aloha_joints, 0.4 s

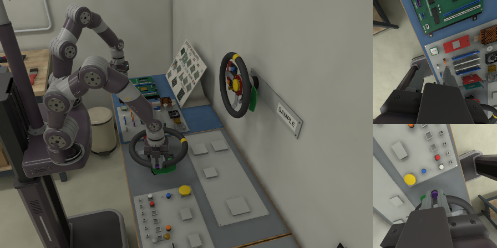R joints 14 11 31 102 0 35 90, 402 -272 1034, 1 0 -100, -97 24 -1, 16. L joints 37 13 18 112 0 36 23, 333 392 1063, 1 0 -100, 87 -50 0, 46. Torso joints 785. Base. Camera 247 -1178 1951, 23 76 -61, 96 -28 2
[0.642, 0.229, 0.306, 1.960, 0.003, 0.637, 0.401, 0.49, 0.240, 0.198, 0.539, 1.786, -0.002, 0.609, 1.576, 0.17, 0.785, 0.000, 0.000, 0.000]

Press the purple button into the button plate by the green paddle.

[0.641, 0.230, 0.306, 1.960, 0.004, 0.638, 0.401, 0.49, -0.007, 0.230, 0.568, 1.786, 0.022, 0.553, 1.936, 0.00, 0.785, 0.000, 0.000, 0.000]
